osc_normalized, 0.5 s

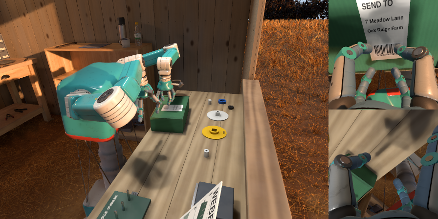R 321 -179 990, 19 -3 -98, -97 14 -20, 60, tips 0 -37 123, 92 0 112, 0 37 123, -94 0 111. L 347 89 919, -2 1 -100, 59 -81 -2, 50, tips 0 33 124, 34 0 124, 0 -31 123, -31 0 123. Base. Camera 540 -960 1401, -17 88 -45, 98 17 -5

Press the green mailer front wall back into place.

[0.000, 0.000, 0.000, 0.000, 0.000, 0.000, 0.04, 0.000, 0.000, 0.000, 0.000, 0.000, 0.000, 0.000, 0.000, 0.000, 0.000, 0.000, 0.000, -0.582, 0.128, -0.123, 0.015, 0.080, 0.010, 0.24, 0.000, 0.000, 0.000, 0.000, 0.000, 0.000, 0.000, 0.000, 0.000, 0.000, 0.000, 0.000, 0.000, 0.000, 0.000]
